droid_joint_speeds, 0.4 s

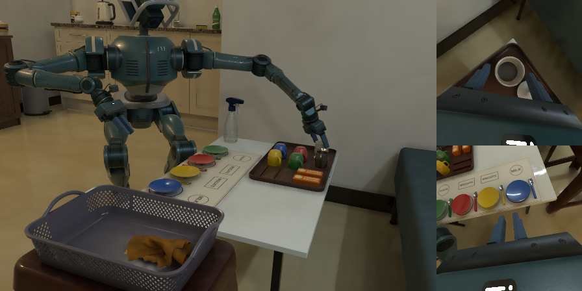R joints 74 59 -86 122 -114 43 18, 467 -116 176, 45 54 -71, 77 -64 0, 17. L joints 84 76 -115 60 71 -57 -91, 393 732 60, 0 49 -87, 100 0 0, 78. Torso joints 16. Base. Camera 1752 -201 543, -90 30 -31, 30 95 4

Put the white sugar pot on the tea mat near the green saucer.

[0.00, 0.00, 0.00, 0.00, 0.00, 0.00, 0.00, 0.85, -0.11, -0.08, -0.01, -0.14, 0.09, 0.10, -0.03, 0.55, 0.000, 0.000, 0.000, 0.000]
